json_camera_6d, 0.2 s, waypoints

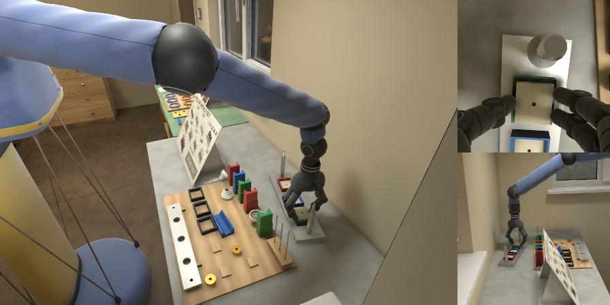R 263 207 898, 3 86 52, -99 9 -10, 45, tips 0 -34 176, 15 34 178, -15 33 178. Base. Camera 1471, -4 -84 -54
{"arm": {"position": [0.263, 0.207, 0.898], "rotation": [0.131, 0.508, -0.851, -0.991, 0.093, -0.097], "gripper": 0.045, "thumb": [0.000, -0.034, 0.176], "index": [0.015, 0.034, 0.178], "middle": [-0.015, 0.033, 0.178]}, "base": [0.000, 0.000, 0.000]}

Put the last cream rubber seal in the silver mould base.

{"arm": {"position": [0.263, 0.206, 0.898], "rotation": [0.131, 0.508, -0.851, -0.991, 0.093, -0.097], "gripper": 0.043, "thumb": [0.000, -0.034, 0.176], "index": [0.015, 0.033, 0.178], "middle": [-0.015, 0.033, 0.178]}, "base": [0.000, 0.000, 0.000]}
